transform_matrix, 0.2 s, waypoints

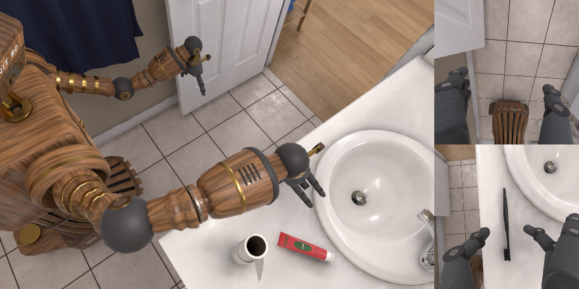R 595 -565 923, 39 0 -92, 0 -100 0, 60, tips 0 -40 145, 23 101 131, 0 38 147, -23 103 129. L 680 80 608, 0 0 -100, 0 -100 0, 126, tips 0 76 145, 23 -74 147, 0 -74 147, -23 -74 147. Camera 230 -632 1654, 29 32 -90, 81 -59 5
right matrix: 0.921 0.004 0.390 0.595 0.003 -1.000 0.003 -0.565 0.390 -0.001 -0.921 0.923; gripper: 0.060; thumb: 0.000 -0.040 0.145; index: 0.023 0.101 0.131; middle: 0.000 0.038 0.147; ring: -0.023 0.103 0.129
left matrix: 1.000 -0.001 -0.002 0.680 -0.001 -1.000 0.000 0.080 -0.002 0.000 -1.000 0.608; gripper: 0.126; thumb: 0.000 0.076 0.145; index: 0.023 -0.074 0.147; middle: 0.000 -0.074 0.147; ring: -0.023 -0.074 0.147

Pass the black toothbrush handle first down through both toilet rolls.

right matrix: 0.962 0.003 0.274 0.556 0.002 -1.000 0.003 -0.561 0.274 -0.002 -0.962 0.923; gripper: 0.061; index: 0.023 0.103 0.128
left matrix: 1.000 -0.001 -0.001 0.680 -0.001 -1.000 0.000 0.080 -0.001 0.000 -1.000 0.608
